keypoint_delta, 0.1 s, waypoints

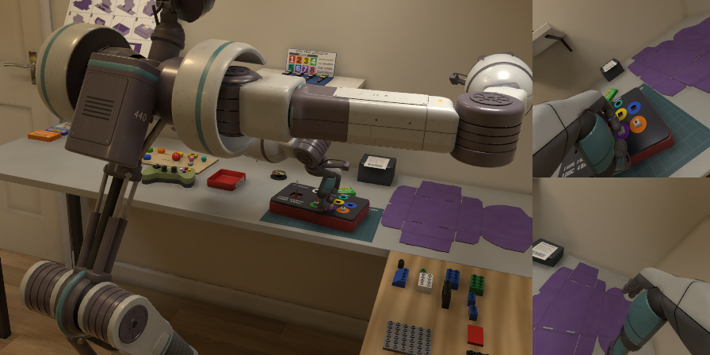R 627 446 1472, 0 100 0, 61 0 79, 119, tips 21 -14 152, 30 130 154, 6 130 155. L 215 677 1525, 2 100 3, -40 3 -91, 8, tips 24 -37 133, 27 -77 131, 9 -54 93. Base. Camera 729, 2 36 93, 100 -5 0

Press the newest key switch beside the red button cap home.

R502502501499499500499500500t500500500 L502513499493499491498500500t500502500i498491510m500500500 B501500500
